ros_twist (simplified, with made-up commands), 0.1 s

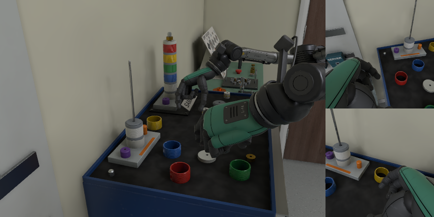R 561 -108 82, 3 50 -87, 100 -4 1, 38, tips 15 10 125, 15 82 125, 6 44 74, -10 40 66, -21 39 60. L 430 245 172, 6 -49 -87, -99 -13 0, 40, tips 15 -9 125, 15 -85 125, 6 -43 74, -10 -40 66, -21 -39 60. Base. Camera 399 733 461, 26 -87 -41, -96 -28 -3

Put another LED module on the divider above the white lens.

right_twist: {linear: {x: -0.165, y: -0.118, z: -0.035}, angular: {x: -0.02, y: 0.00, z: -0.03}}
right_gripper: {position: 0.038}
right_thumb: {thumb_x: 0.000, thumb_y: 0.000, thumb_z: 0.000}
right_index: {index_x: 0.000, index_y: 0.000, index_z: 0.000}
right_middle: {middle_x: 0.000, middle_y: 0.000, middle_z: 0.000}
right_ring: {ring_x: 0.000, ring_y: 0.000, ring_z: 0.000}
right_little: {little_x: 0.000, little_y: 0.000, little_z: 0.000}
left_twist: {linear: {x: 0.000, y: 0.000, z: 0.000}, angular: {x: 0.00, y: 0.00, z: 0.00}}
left_gripper: {position: 0.040}
left_thumb: {thumb_x: 0.000, thumb_y: 0.000, thumb_z: 0.000}
left_index: {index_x: 0.000, index_y: 0.000, index_z: 0.000}
left_middle: {middle_x: 0.000, middle_y: 0.000, middle_z: 0.000}
left_ring: {ring_x: 0.000, ring_y: 0.000, ring_z: 0.000}
left_little: {little_x: 0.000, little_y: 0.000, little_z: 0.000}
cmd_vel: {linear: {x: 0.000, y: 0.000}, angular: {z: 0.00}}
